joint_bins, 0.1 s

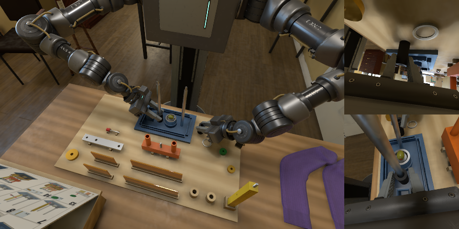R joints 78 36 -102 117 -31 -1 -113, 416 -26 864, -7 74 -67, 100 9 0, 32. L joints 93 41 -125 105 -29 34 -141, 417 154 852, -37 -65 -67, 87 -50 0, 24. Torso joints 704. Base. Camera 829 128 1442, -59 -14 -80, -26 96 2

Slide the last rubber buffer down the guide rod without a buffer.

128 128 128 128 128 128 128 74 130 129 129 130 127 128 129 50 128 128 128 128
